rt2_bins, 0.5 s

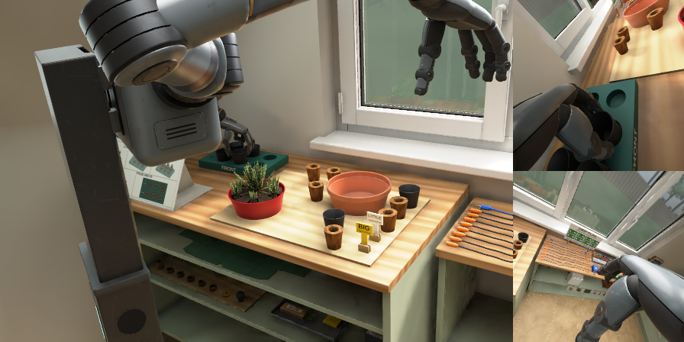R 383 -449 1324, 0 0 -100, 100 0 0, 96, tips 17 -13 122, 29 106 123, 6 107 125, -18 107 121. L 455 616 872, 0 -1 -100, -91 42 0, 49, tips 17 -11 124, 26 -76 125, 6 -77 125, -13 -42 56. Base. Camera -189 -998 1520, 37 84 -39, 89 -44 -10

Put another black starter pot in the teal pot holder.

0 128 128 128 128 128 128 0 128 128 128 128 128 128 128 128 128 128 128 128 128 128 123 128 128 128 164 128 128 128 129 127 128 128 128 128 128 128 128 128 128 128
